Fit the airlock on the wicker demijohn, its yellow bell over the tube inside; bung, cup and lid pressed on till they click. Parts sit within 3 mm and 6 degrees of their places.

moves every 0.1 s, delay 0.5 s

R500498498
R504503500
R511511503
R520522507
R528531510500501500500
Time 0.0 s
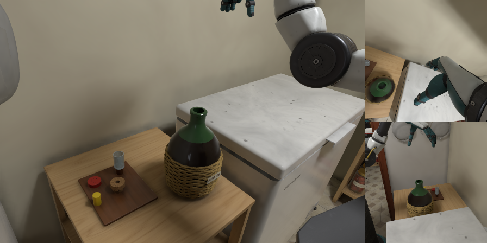C530 R535513423500600500459500591096t515488623i521606624m504606625r487607622l472604602e565526358

R532537512
R535539513
R536540513500501500500
R536540513
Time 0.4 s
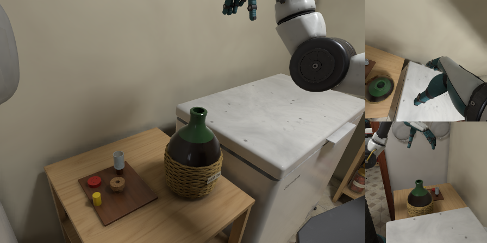C530 R538516424500600500459500591096t515488623i521606624m504606625r487607622l472604602e566528359

R535539513500501499500
R534538513
R531535511
R527530510500501500500
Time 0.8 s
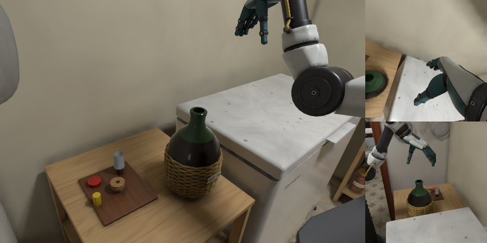C530 R551532430500600500460500592096t515488623i521606624m504606625r487607622l472604602e573542361

R521524508
R517519505
R510511503
R504504500
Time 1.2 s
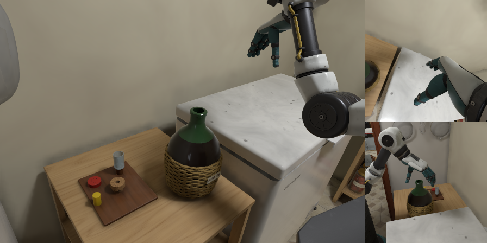C530 R566549437500600500461500592096t515488623i521606624m504606625r487607622l472604602e584556363

R500499499
hold
hold
hold
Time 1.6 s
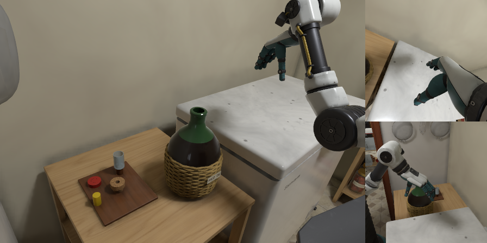C530 R575559441500600499462501593096t515488623i521606624m504606625r487607622l472604602e594564364

hold
R500497498
R499497497
hold
R499498498
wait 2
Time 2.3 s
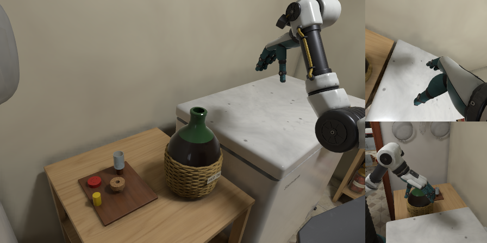C530 R575559441500600500462501593096t515488623i521606624m504606625r487607622l472604602e595565364

B500501503
B502506512
B504512525
B505518539
B506524551
B507529561
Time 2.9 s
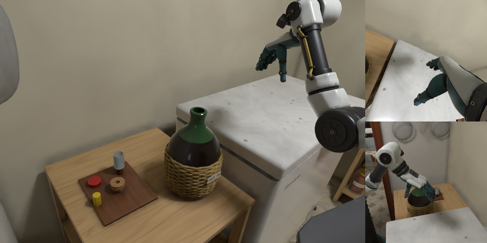C530 R575559441500600500462501593096t515488623i521606624m504606625r487607622l472604602e595565364

B508533568
B508536574
B508537577
B508536577
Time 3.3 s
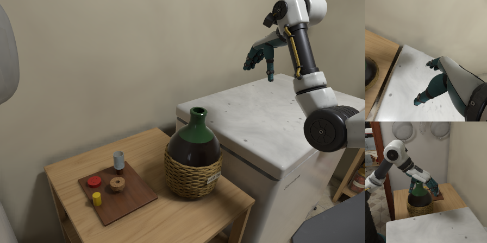C530 R560559439500600499456500590096t515488623i521606624m504606625r487607622l472604602e584565363

B508535574
B508533570
B507530563
B506525553
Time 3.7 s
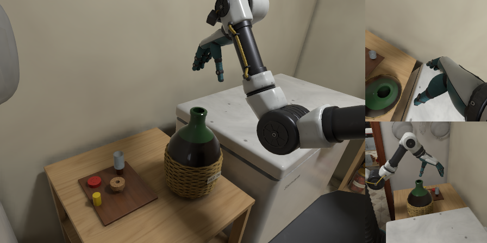C530 R515559427500600500439501579096t515488623i521606624m504606625r487607622l472604602e555565358

B505520542
B504514530
B502507516
hold
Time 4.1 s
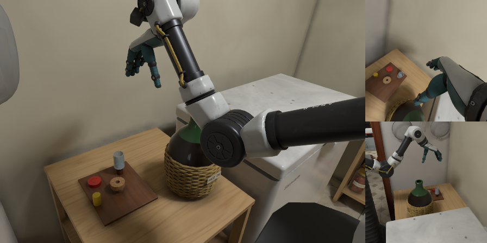C530 R470559404501600500423501564096t515488623i521606624m504606625r487607622l472604602e523565346

R502498501500500501500
hold
hold
hold
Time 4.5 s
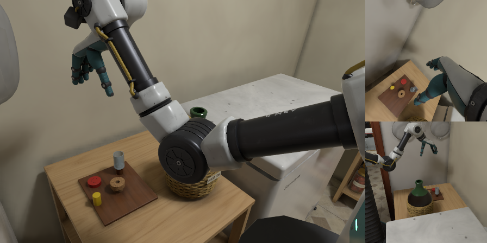C530 R445559386501600500416501554096t515488623i521606624m504606625r487607622l472604602e507565335

hold
hold
hold
hold
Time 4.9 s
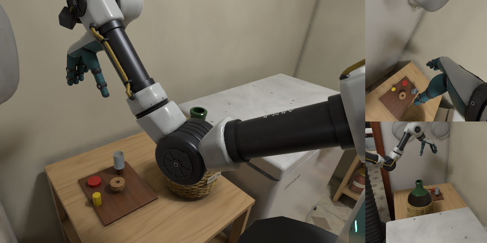C530 R445559386500600500415500553096t515488623i521606624m504606625r487607622l472604602e506565335

hold
hold
Rr500499500
Ri501500500m501500500r500480501l501492504
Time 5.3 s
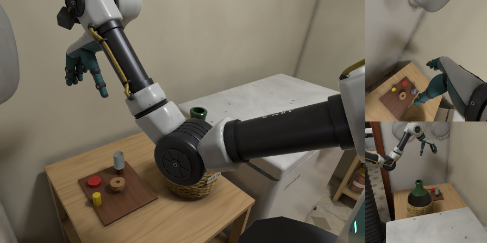C530 R444559385500600500415500553096t515488623i521606624m504606625r487607622l472604602e505565334

Ri502500500m502500500r501448487l503463506
Ri502500500r502439457l507439486
Rr502461448l506449460
Rr502488463l504476457
Rr501499489l500497473
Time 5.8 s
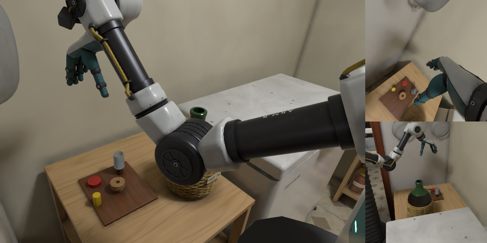C530 R444559385500600500415500553096t515488623i521606624m504606625r487605622l472604602e506565335

Rr500500498l500501490
R500499499t500505501i500493501m500494500r500500497l500501496
R502506499t500512501i500485501m500488500
R504515500t500514501i501486501m500488500
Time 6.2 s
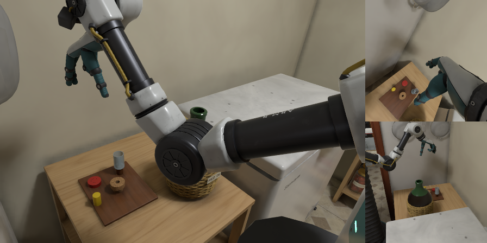C530 R444559385500600500415500553096t515488623i523605624m506606625r490540575l479539578e506565335

R506527501500501500500t500512500i501491500m500488500
R507536502t500505500i500496500m500495500
R508544502500502500500t500504500m500495500
R509548503t500510500i499497500m500496500r500500499l500500499
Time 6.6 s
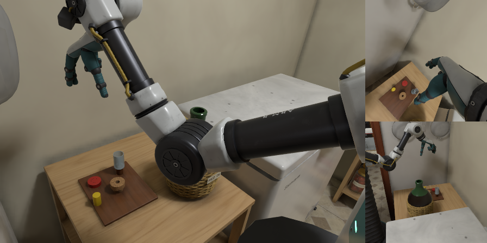C530 R444559385500600500415500553095t515491624i523600625m506602625r490540567l479539560e506565335

R510551503501502500500t500501500i500501500m501500500r500501500
R510551503i501500500m501500500
R510552503500502500500t500496500i500501500
R510551504m500499500
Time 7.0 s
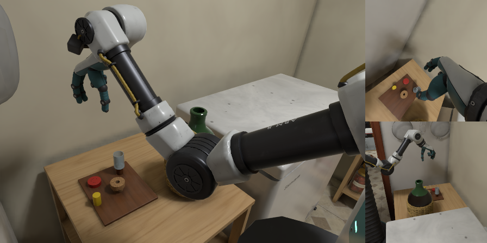C530 R446572386500600500416500554070t515504624i524588626m506590625r490540566l479539560e511572333

R510551504500502500500
R509550503
R508548502
R507543502501501501500
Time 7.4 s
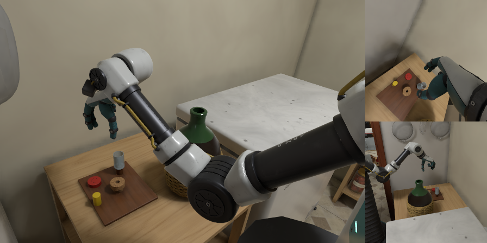C530 R450593388500600500417500556066t515507624i524588626m507588625r490541566l478539559e521583330

R505538501
R503532500
R502524499
R501516499
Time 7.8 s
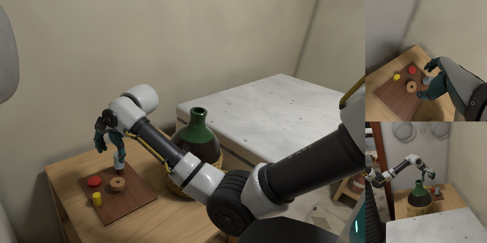C530 R454615390501600500418501558066t515506624i523588626m507587625r490541566l478539559e531589328

R500509499
R500503498
hold
hold
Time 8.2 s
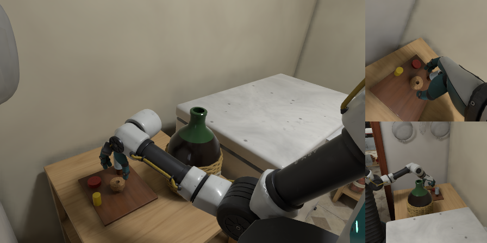C530 R456631391500600500419500558066t515506624i523588626m507587625r490541566l478539559e535592326

hold
hold
hold
R500503499500501500500t500505500i500496500m500495500
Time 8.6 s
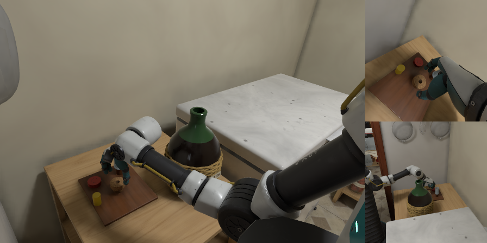C530 R456635391500600500419500558066t515506624i523588626m507587625r490541566l478539559e536592326

R500508499
R500511499500500499500t500505500i500496500m500495500
R501512499500500499500t500504500i500496500m500495500
R501510499t500504500i500496500m500495500
R501508499t500504500i500495500m500495500
Rt500504500i500495500m500495500
R500500499t500504500i500495500m500495500
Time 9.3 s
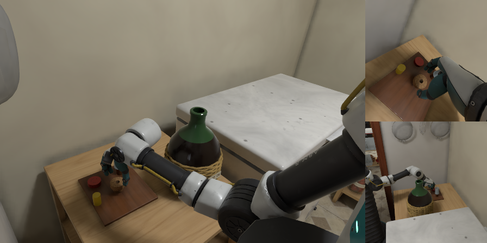C530 R456636391500600500419500559062t515509624i523585626m507584625r490541566l478539559e536592326

Rt500504500i500495500m500495500
Rt500504500i500494500m500495500
Rt500499500i500494500m500500499
Rt500504499i500498499m500498499
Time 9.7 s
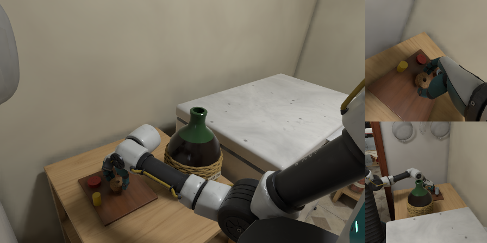C530 R456641391501600500419501559049t515514624i523580626m507577625r490541566l478539559e536592326

Rt501513498i500496499m500495498r500500498l501500499
R500497499t501520496i499493498m499491498r500500497l501500497
R500489499t501520496i499491498m499490497
R501480499r500500497l501500497
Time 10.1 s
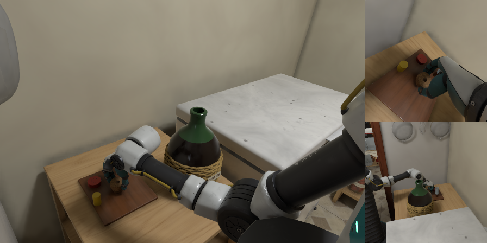C530 R456642391501600500419501559041t515517625i523574626m507573626r490541566l478539559e536592326

R504468500500497500500i499490498r500500497
R508460501500494500500t502520496l500500498
R514453502500488500500r500500497l500500498
R519453503500484500500
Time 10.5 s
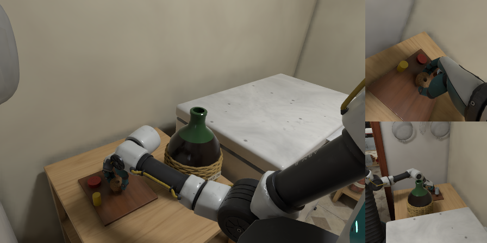C530 R456642391501600500419501559039t515518624i524573625m506572625r490541564l479539558e536592326

R522451504499481500500r500500497l500501498
R523452504499481500500
R523451504499480500500
R523451503499480500500r499501499l500501499
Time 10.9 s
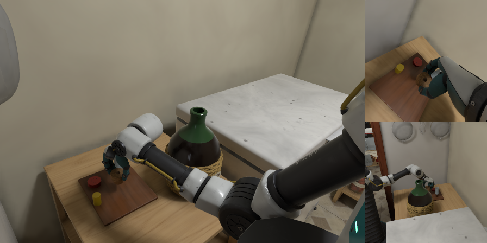C530 R457630392500600500417500556038t515519624i523572625m506571625r490540561l479540555e537592327

R524451504499480500500
R525451504500480500500
R527452505500481500500r500501499l500501499
R528455505499481500500
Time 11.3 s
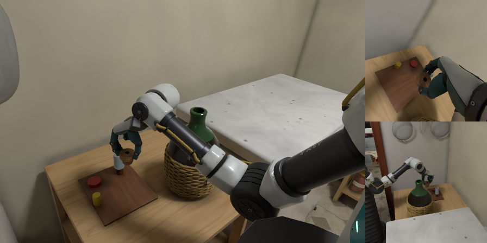C530 R465612394500600500406500534038t515519624i523572625m506571625r491540558l479540552e545590339

R531456506499480500500
R534459506499481500500
R538463507499481500500
R541468508499481500500
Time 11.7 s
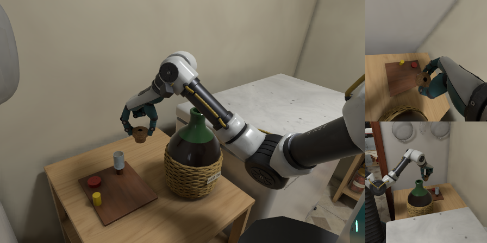C530 R475592396500600501400500506038t515519624i523572625m506571625r490541557l478541551e556582356

R543476509499482500500
R543483508499483500500
R538489507499486500500
R532492506499488500500
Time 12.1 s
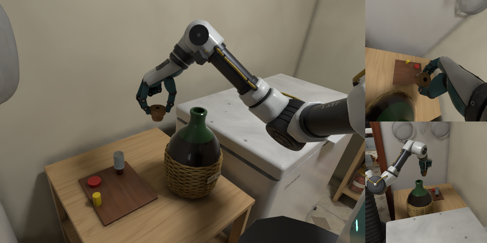C530 R486577399500600501402501482038t515519624i523572625m506571625r490542556l478542551e570566371

R523500504499493500500
R514505502500497500500
R507505501500499500500
R502501500
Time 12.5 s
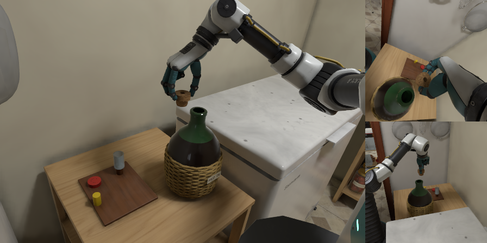C530 R502567403501600501410501457038t515519624i523572625m506571625r490542556l478542551e588545379

R500500499
hold
hold
hold
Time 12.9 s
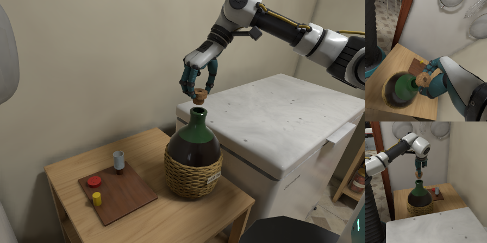C530 R515566406501600500417501444038t515519624i523572625m506571625r490542556l478542551e598530379

R500498499
hold
hold
hold
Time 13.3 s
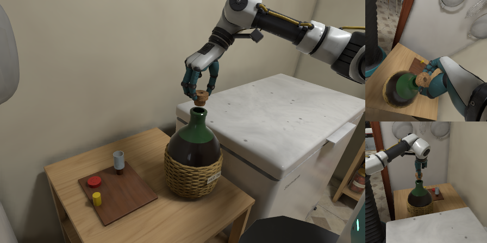C530 R515567406500600500417500444038t515519624i523572625m506571625r490542556l478542551e599529379

R500500498
R500502498501500500500
R500504498
R500504498502500501500
R499504498
R500504498
R499505498
R500504499
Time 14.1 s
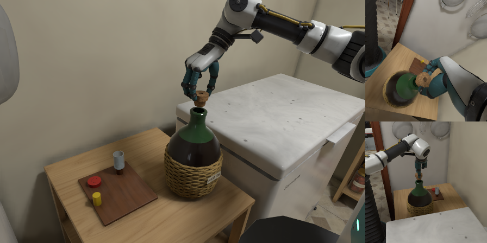C530 R515568406500600500417500444038t515519624i523572625m506571625r490542556l478542551e599528379

R500504499
R500503499
R500503499
R500502499
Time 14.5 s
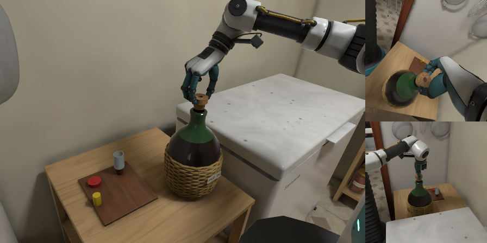C530 R515570405499600502417500444038t515519624i523572625m506571625r490542556l478542551e601524378

R500502499
R499502499
R499502499
R500502499t501520496m501490497r500501499
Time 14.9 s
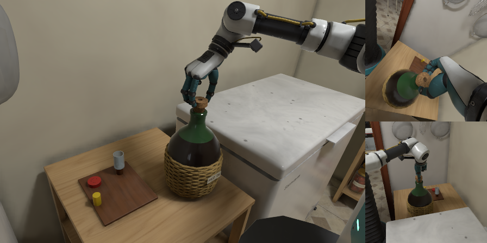C530 R515572406499600502417501444038t515519624i523572625m506571625r490542556l478542551e601524378

R500503499
R500503498
R500502498
hold
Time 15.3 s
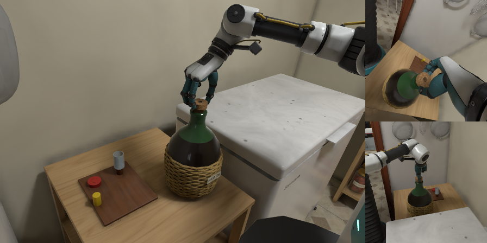C530 R515574406499600502417500444038t515519624i523572625m506571625r490542556l478542551e601525378

hold
hold
R500499499t503532490i498484496m499484494r500500501l500499501
R500501499t505547480i497476492m499477490
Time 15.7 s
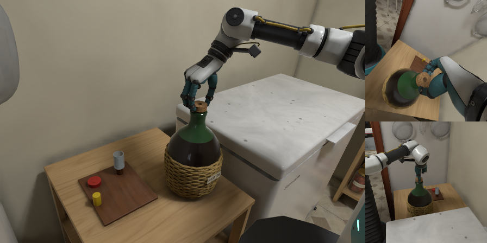C530 R515576406499600502417500444038t515519624i524572625m507571625r490543556l478542551e601527378

R500502499t505548479i497475492m499476490
R499503499t506549478i497473491m498474489
R500505498r500501499
R500507499
R500510499
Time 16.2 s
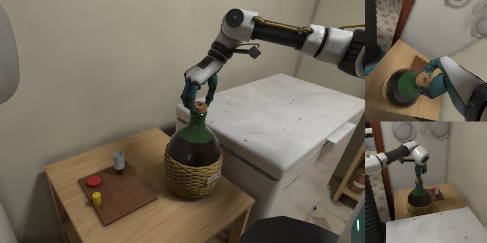C530 R515576406499600502417501444037t515519624i524572625m507571625r490543556l478542551e601526378

R499511499
R500512499
R500514499
Rt507550477m501477491l501501499
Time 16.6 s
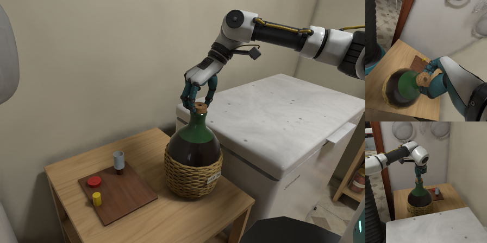C530 R515577406499600502417500444036t514520624i523572625m505570625r490543556l478541551e601527378

hold
hold
hold
R501514499
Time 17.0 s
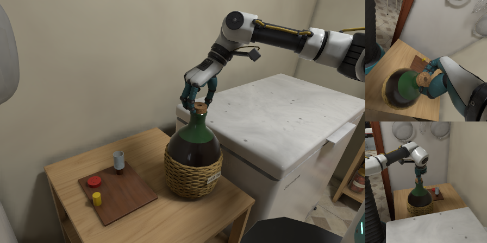C530 R515578405498600502417500444036t514519624i523571625m504569623r490543556l478541551e601528378

R501516499
hold
hold
hold
R502509499t503528493i499487497m500489498
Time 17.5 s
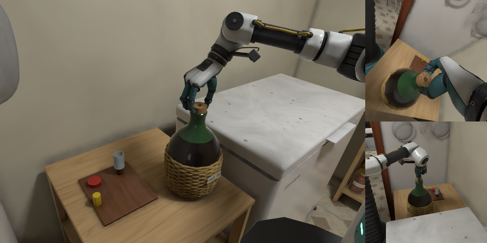C530 R515578406498600502417500444036t514519624i524570625m505568622r490544556l478542551e601528378

R502502499t499500500i500499500m500499500
R501499499t500498500i500502500m500501500
R501496499t500496500i500504500m500503500
R501495499499500499500t501493499i500507500m500508501r500499502l500499501
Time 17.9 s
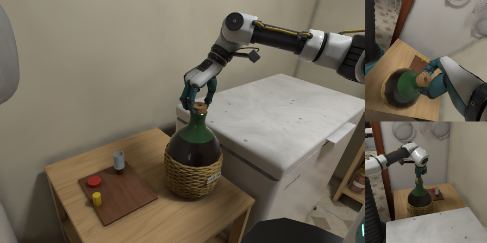C530 R515578406498600503417500444036t514518624i524570625m506568622r490544556l478542551e600529378

R500494498498500499500t501496500i500508500m501510502r500496504l501498505
R499495498t501500500i500504500m501508502r500499505l500499504
R499494498t500503500i499500500m501501501r500499503l501498504
Rt500503500i500498500m500498501r499501504l500499504
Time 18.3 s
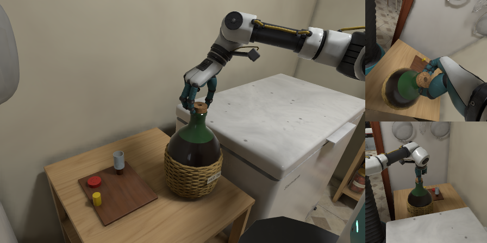C530 R515578406499600502417500444041t514516624i524573625m505570622r490544556l478542551e601527378

Rt500502500m500498501l500499504
Rt500502500r500500503l500500502
Rl500500502
Rr500500502
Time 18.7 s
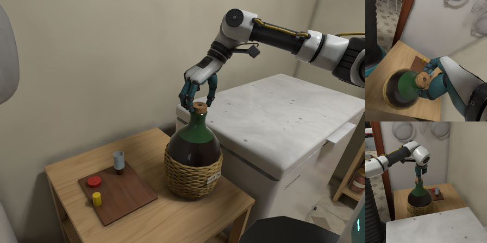C530 R515576406500600500417500444053t515512624i524580625m506580624r490541560l478540555e600531378

Rr500499501
Rr500499501
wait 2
Rt500505500i500495500m500495500
hold
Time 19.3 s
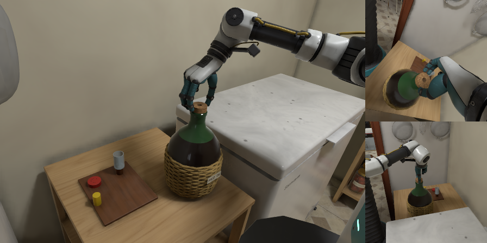C530 R515576406500600500417500444048t515515624i524578625m506578625r490541565l478539560e600530378

Ri500496500m500495500
Rt500499500i500501500m500495500
Rt501508499i499496500m500496499l501500499
Rt502529493i498487498m499488496r500500498l501500498
Rt505545482i498478494m499480491r500500497l501500497
Rt505549478i498475492m499477490r500500497
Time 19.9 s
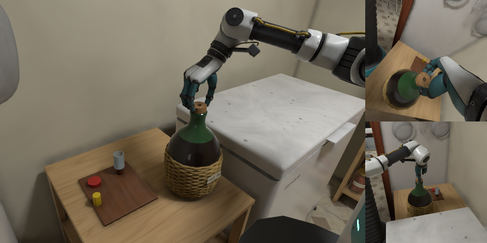C530 R515576406500600500417500444041t515518624i524574625m506574625r490540566l478539560e600530378

Rt506549477i497473491m500475489r500500497l501500497
Rr500500497
R499499498r500500497l500500498
Rr500500497l500500498
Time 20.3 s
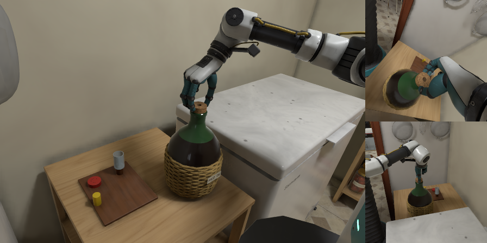C530 R515576406500600500417500444038t515520624i523573625m506572625r490540565l479539559e600530378

R499501498
R499504498r500501498l500501498
R500506498
R500509498
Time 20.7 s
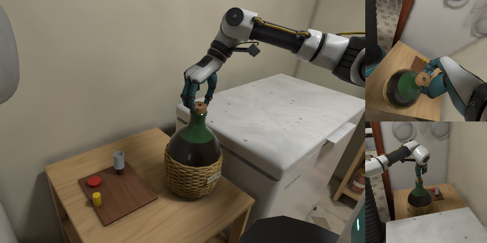C530 R515576406500600500417500444036t515521624i524573625m508571625r490540561l479539555e600530378

R500511499t508549477i497475492m497476490r500501499l500501499
R499514499
R500513499
R500512498t509549477m501478491r499501499l500501499
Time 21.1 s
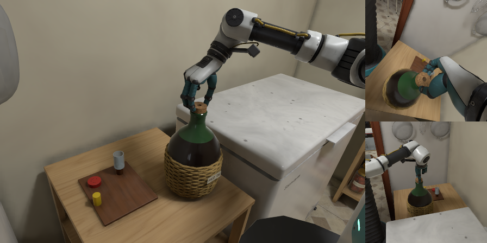C530 R515576406500600500417500444036t514520624i524572625m508571625r490540558l479540553e599531378

R500512497
hold
hold
hold
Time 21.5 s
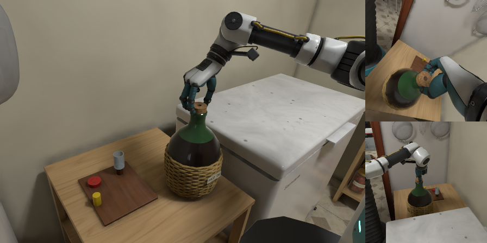C530 R515578406499600500417500444035t512521624i525572625m504569624r490541557l478541552e599533378

R501506497t504527492i497487497m500488496
R501501497t501500500i500499500m500499500
R500499497t500498500i500502500m500502500
R500496498t501497500i500504500m500504500
